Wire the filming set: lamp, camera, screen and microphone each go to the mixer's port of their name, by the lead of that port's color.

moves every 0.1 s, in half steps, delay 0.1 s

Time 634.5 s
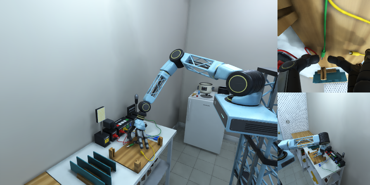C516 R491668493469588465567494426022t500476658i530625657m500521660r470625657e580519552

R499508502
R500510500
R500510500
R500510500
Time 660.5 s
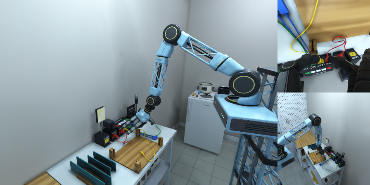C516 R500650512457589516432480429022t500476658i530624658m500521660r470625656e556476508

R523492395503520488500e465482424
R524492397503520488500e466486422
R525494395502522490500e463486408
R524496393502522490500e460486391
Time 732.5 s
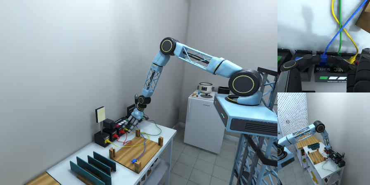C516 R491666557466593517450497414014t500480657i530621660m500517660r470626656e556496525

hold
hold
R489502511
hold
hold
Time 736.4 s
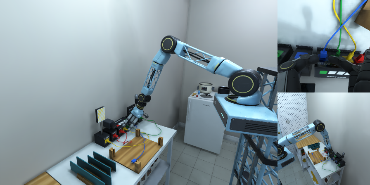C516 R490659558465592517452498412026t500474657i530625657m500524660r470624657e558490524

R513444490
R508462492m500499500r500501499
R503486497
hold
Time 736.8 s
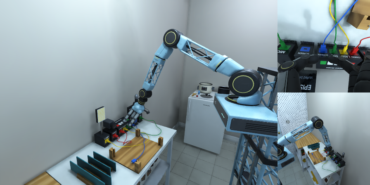C516 R492651556465592517451498413026t500474657i530625657m500523660r470624657e561483521

hold
R502500470498496499500
R503502436499490497500
R504504410500480496500
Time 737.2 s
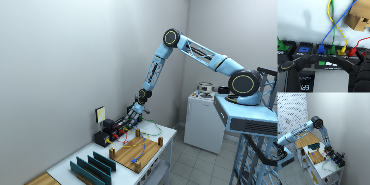C516 R492651551466593515454497411026t500474657i530625657m500523660r470625657e560482519

R504504399498470495500
R506504400498466495500
R506504405498464495500
R504504408498464495500
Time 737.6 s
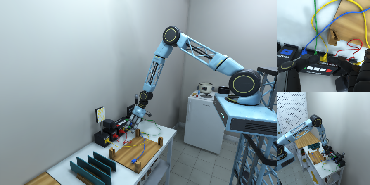C516 R494652532466594508472498404025t500474657i530625657m500523660r470625657e559479516

R505502413495464496500
R506502415495462496500
R504502419496462498500
R504504419496464498500
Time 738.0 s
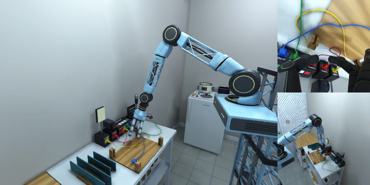C516 R495653511469595496503497400025t500474657i530625657m500523660r470625657e558479514

R504504419496464500500
R506504420495464502500
R505504422495464502500
R504502419495462502500
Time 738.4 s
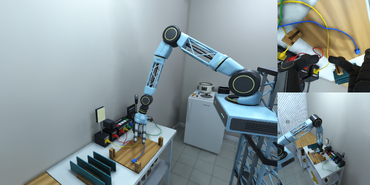C516 R496654494471594486529494404025t500474657i530625657m500523660r470625657e558480515

R503504416494462504500
R506504415495464507500
R507504414495464507500
R505506407495464507500
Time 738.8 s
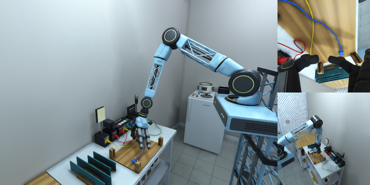C516 R497654476473593475554493416025t500474657i530625657m500523660r470625657e556484517

R505508402494466508500
R504516408494468508500
R503526421495474507500
R503540451496482505500
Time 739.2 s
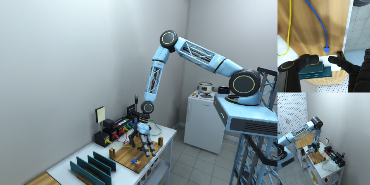C516 R498658457475591466572494431025t500474657i530625657m500523660r470625657e551490515

R501544477
R502532494497496501500
hold
hold
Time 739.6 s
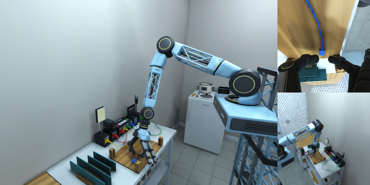C516 R499664454475590463575494434025t500474657i530625657m500523660r470625657e549497516

hold
hold
R498502499500502500500
R496506500
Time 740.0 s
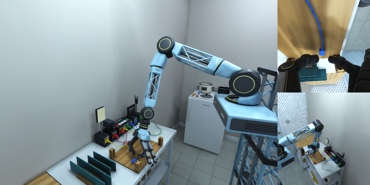C516 R499664454475590463575494434025t500474657i530625657m500523660r470625657e549497516

R494508499502502501500
R496508500
R496508498
R498510499501500498500
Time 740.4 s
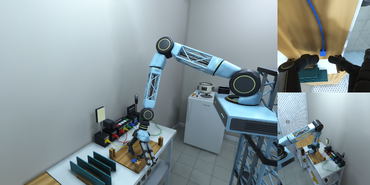C516 R497666453474590464574495433025t500474657i530625657m500523660r470625657e547498514

R496508498
R496508498503502499500
R496508498
R496508498
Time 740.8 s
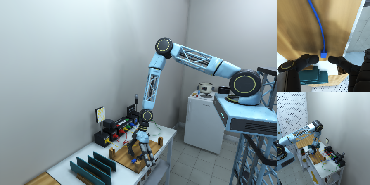C516 R497668453475590465574495433025t500474657i530625657m500523660r470625657e545499512

R497510501
R499510502
R500510500
R500510500
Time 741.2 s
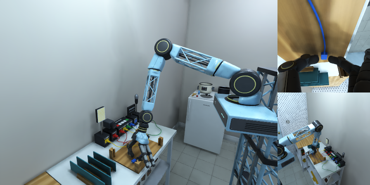C516 R496670453475590466574495432025t500474657i530625657m500523660r470625657e544501512

R500508500
R500506500
R501506498
R501506498
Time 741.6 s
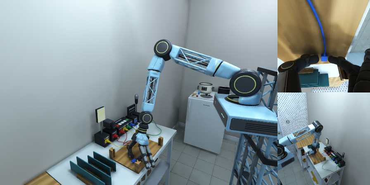C516 R496672453475590466574495432025t500474657i530625657m500523660r470625657e543502511

R500506500
R500506500
R500506500
R500506500
